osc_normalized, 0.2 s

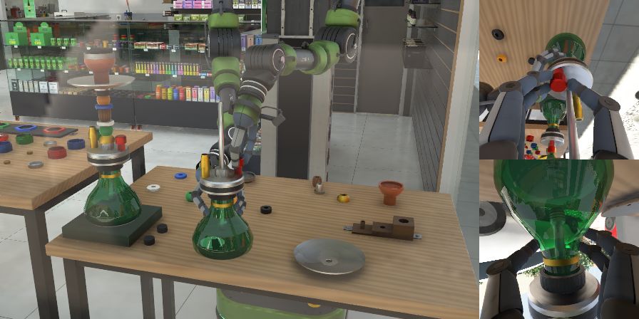R 631 -38 801, 76 45 -46, -50 86 0, 60, tips 0 -38 145, 12 45 146, -12 35 146. L 616 0 925, -1 -19 -98, 100 -2 0, 22, tips 0 21 145, 12 -18 147, -12 -19 147. Base. Camera 1652 321 1277, -91 -28 -31, -29 96 0

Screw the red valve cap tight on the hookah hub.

[0.000, 0.000, 0.000, 0.000, 0.000, 0.000, 0.28, 0.000, 0.000, 0.000, 0.000, 0.000, 0.000, 0.000, 0.000, 0.000, -0.001, 0.005, 0.001, 0.003, -0.006, 0.523, 0.56, 0.000, 0.011, 0.001, 0.000, -0.009, 0.002, 0.000, 0.000, 0.000, 0.000, 0.000, 0.000]
